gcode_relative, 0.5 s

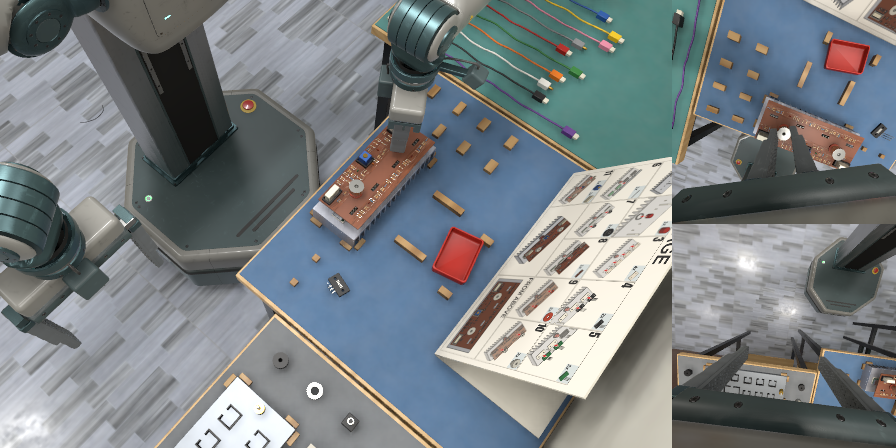R 420 -431 208, 0 0 -100, 0 100 0, 128. L 520 52 97, -1 0 -100, 51 -86 0, 23. Base. Camera 767 -409 920, -25 31 -92, 76 65 0

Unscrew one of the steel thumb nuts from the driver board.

T2 G91 G1 X-0.1 Y-0.1 Z0.0 A0.3 B-0.4 C60.6 S0.0
